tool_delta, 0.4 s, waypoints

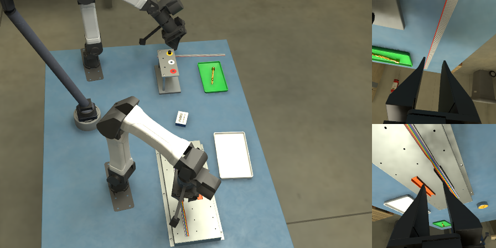R 79 1275 680, 3 94 34, -99 -1 12, 28. L 38 1325 1433, 57 82 5, -12 2 99, 28. Camera 1384, 5 79 61, 100 -7 0

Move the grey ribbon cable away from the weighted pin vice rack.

R500500500500500500500 L502504553497500507500
